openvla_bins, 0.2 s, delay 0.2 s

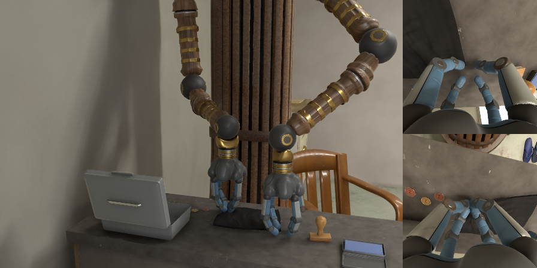R 91 251 1423, 2 98 22, 59 17 -79, 5, tips 0 -11 179, 9 -2 178, 0 14 179, -13 0 179. L 253 290 1263, 4 99 16, 90 -10 42, 39, tips 0 30 179, 30 0 179, 0 -29 179, -30 0 179. Camera 577, -1 -98 -21

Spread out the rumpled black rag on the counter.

129 127 128 128 128 128 32 128 96 142 166 128 147 128 166 147 91 128 147 127 107 133 128 126 128 52 128 128 128 125 128 127 128 128 128 128 128 128
